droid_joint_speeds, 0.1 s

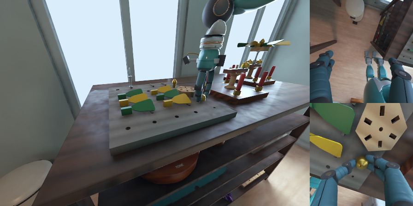R joints 84 108 -77 128 94 -67 114, 364 -386 39, -1 0 -100, 29 -96 0, 21, tips 0 -20 145, 12 17 147, -12 19 147. L joints 114 74 -53 98 -72 115 -33, 472 243 299, 0 0 -100, 0 -100 0, 126, tips 0 75 145, 12 -74 147, -12 -74 147. Torso joints 409. Base. Head -35 25. Camera 175 -53 171, 74 -52 -42, -57 -82 0

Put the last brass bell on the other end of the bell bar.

[0.03, 0.03, 0.03, 0.01, 0.05, -0.04, -0.01, 0.95, 0.000, 0.000, 0.000, 0.000, 0.000, 0.000, 0.000, 0.000, 0.000, 0.00, 0.00, 0.00, 0.00, 0.00, 0.00, 0.00, 0.00, 0.000, 0.000, 0.000, 0.000, 0.000, 0.000, 0.000, 0.000, 0.000, 0.000, 0.000, 0.000, 0.00, 0.00, 0.00]
